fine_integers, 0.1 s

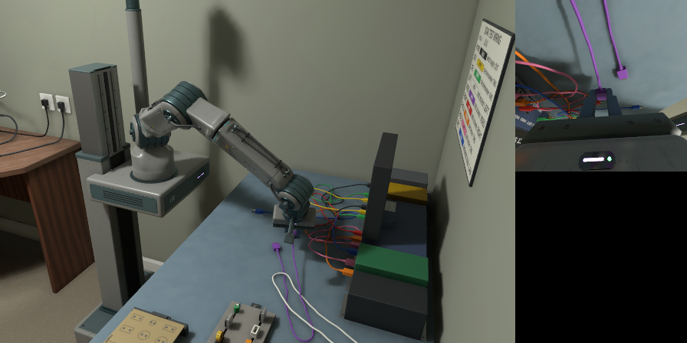R 607 -122 58, -11 49 -87, -97 -23 -1, 19. Base. Camera 838 -1073 710, -31 85 -43, 93 36 3
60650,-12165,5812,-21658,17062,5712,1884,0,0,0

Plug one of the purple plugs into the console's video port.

62076,-10044,9097,-19036,19380,5126,0,7,0,0
